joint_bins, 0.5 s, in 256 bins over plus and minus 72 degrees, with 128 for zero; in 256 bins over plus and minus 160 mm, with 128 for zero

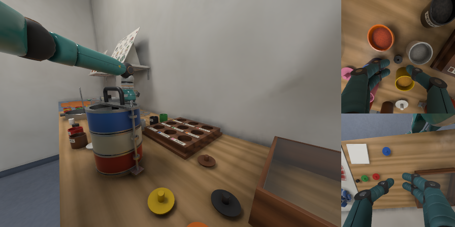R joints 91 97 -51 128 121 -103 -29, 290 -300 283, 0 -1 -100, 5 100 -1, 17, tips 0 -17 145, 12 17 147, -12 16 147. L joints 56 87 -58 62 -81 82 -85, 419 632 63, -2 0 -100, 30 -95 -1, 34, tips 0 26 146, 12 -26 147, -12 -25 147. Torso joints 485. Base. Head 46 14. Camera 173 67 231, 68 70 -25, 72 -70 0

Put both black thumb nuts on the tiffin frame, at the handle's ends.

128 128 128 128 128 128 128 34 128 128 128 128 128 128 128 128 128 127 127 129 127 127 127 106 69 128 128 128 128 128 128 128 128 128 128 128 128 128 128 128
